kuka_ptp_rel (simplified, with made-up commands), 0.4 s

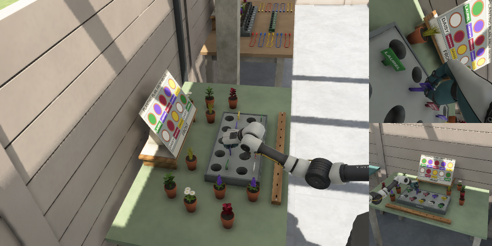R joints 56 8 52 -7 -57 -24, 728 -375 63, 17 -46 -87, 97 21 8, 0, tips 15 39 124, 24 53 126, 7 53 125, -10 43 56, -22 42 51. Torso joints 342. Base. Camera 321 772 1161, 39 -69 -61, -90 -43 -9

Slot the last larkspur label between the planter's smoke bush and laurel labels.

PTP_REL {A1 -0.43, A2 -0.03, A3 -1.05, A4 -0.15, A5 1.46, A6 0.30}
